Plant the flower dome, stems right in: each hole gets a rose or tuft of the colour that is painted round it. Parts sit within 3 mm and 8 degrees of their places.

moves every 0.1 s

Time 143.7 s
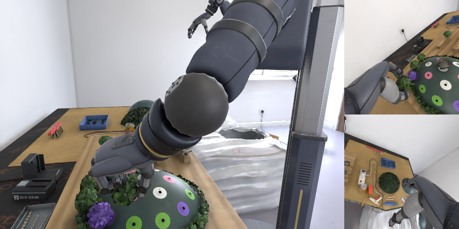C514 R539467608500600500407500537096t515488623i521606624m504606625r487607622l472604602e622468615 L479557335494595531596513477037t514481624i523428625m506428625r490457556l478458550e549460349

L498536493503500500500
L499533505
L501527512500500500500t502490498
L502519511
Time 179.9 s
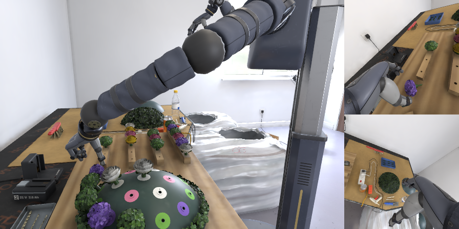C514 R539467608500600500407500537096t515488623i521606624m504606625r487607622l472604602e622468615 L434581417512596527589502453072t515497624i524410626m506410625r490460566l479461559e516497376

L502507502499500500500
L503515505498501500500
L504519506
L503518505499501501500
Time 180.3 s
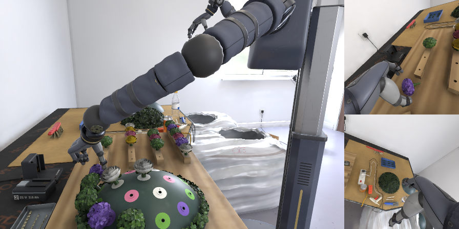C514 R539467608500600500407500537096t515488623i521606624m504606625r487607622l472604602e622468615 L435586419512596525588501453072t515497624i524410626m506410625r490460566l479461559e516500379

L502517504
L501513502
L501510501
L500506501
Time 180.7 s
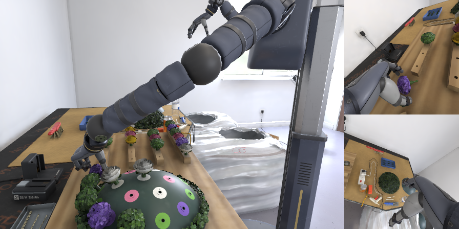C514 R539467608500600500407500537096t515488623i521606624m504606625r487607622l472604602e622468615 L436592420512596524588502452072t515497624i524410626m506410625r490460566l479461559e516504382

L500503501
hold
hold
L501500500t500496500i500503500m500504500
Lt500495500i500504500m500505500
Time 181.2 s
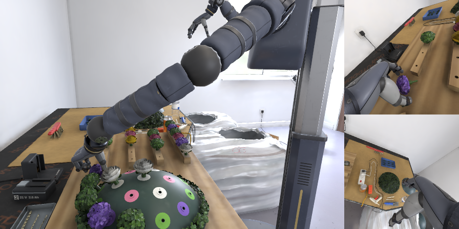C514 R539467608500600500407500537096t515488623i521606624m504606625r487607622l472604602e622468615 L436593420512596525588502452072t515497624i524410626m506410625r490460566l479461559e516505382

Li500504500m500505500
Lt500496500i500504500m500505500
Lt500496500i500504500m500505500
Lt500496500i500504500m500505500
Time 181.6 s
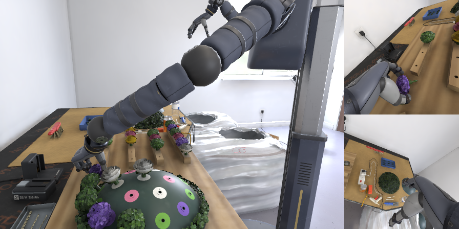C514 R539467608500600500407500537096t515488623i521606624m504606625r487607622l472604602e622468615 L436593420512596524588502452059t515491624i524416626m506417625r490460566l479461559e516505382

Lt500496500i500504500m500505500
Lt500496500i500505500m500505500
Lt500496500i500505500m500505500
Lt500496500i500505500m500505500
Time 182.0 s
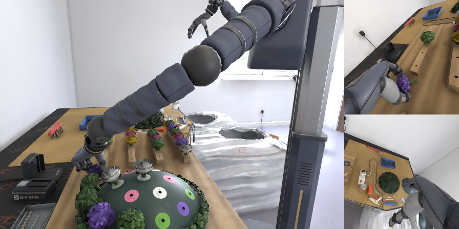C514 R539467608500600500407500537096t515488623i521606624m504606625r487607622l472604602e622468615 L436593420512596524588502452049t515486624i523421626m506424625r490460566l479461559e516505382

Lt500496500i500505500m500505500
Lt500501500i500505500m501500500
Li500506500m500499500
Li500503500
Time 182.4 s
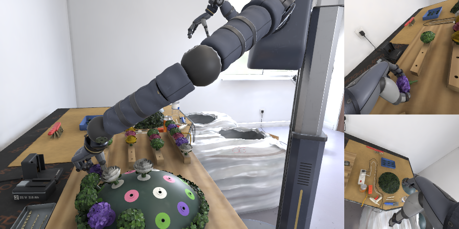C514 R539467608500600500407500537096t515488623i521606624m504606625r487607622l472604602e622468615 L436593420512596524588502452046t515487625i524427626m506425626r490460566l479461559e516505382

Lt500494499m500504499
Lt500489499i500502499m500506499r500500498l500500498
L500499500t501486498i499504498m500507498r500500497l501500497
L500494500t501488499i499505499
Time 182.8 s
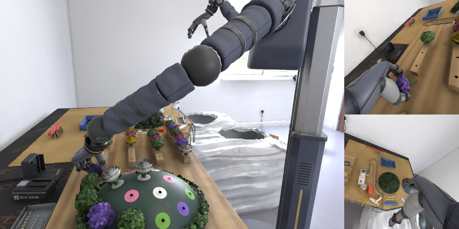C514 R539467608500600500407500537096t515488623i521606624m504606625r487607622l472604602e622468615 L436593420512596524588502452042t515484624i524428625m506426625r490460564l479461558e516504382

L500487500i499506499m500507498r500500497l501499497
L500479500499501500500t500489499r500500497
L500475499497503500500l500500498
L501479499494508501500i500505499r500499497l500500498e496480491
